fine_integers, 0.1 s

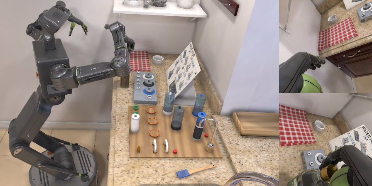R 480 1 260, 0 1 -100, 92 40 0, 19, tips 15 28 124, 24 62 126, 6 63 125, -10 40 65, -21 39 59. L 260 404 250, 0 -1 -100, -100 0 0, 96, tips 15 12 123, 21 -106 124, 4 -106 125, -13 -107 122, -28 -104 102. Base. Camera -95 -1439 1022, 36 74 -57, 92 -39 7
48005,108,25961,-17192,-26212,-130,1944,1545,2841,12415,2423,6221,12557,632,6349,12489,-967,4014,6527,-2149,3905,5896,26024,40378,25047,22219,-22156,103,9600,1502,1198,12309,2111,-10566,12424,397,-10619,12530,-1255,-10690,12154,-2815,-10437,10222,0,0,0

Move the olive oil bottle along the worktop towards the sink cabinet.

48001,71,26600,-17247,-26173,-116,324,1794,5537,11417,2193,4801,12085,523,5107,11901,-968,4015,6289,-2038,3953,5618,26018,40369,25055,22215,-22157,115,9600,1500,1195,12310,2112,-10563,12425,397,-10617,12531,-1257,-10692,12153,-2816,-10435,10223,-5,0,2
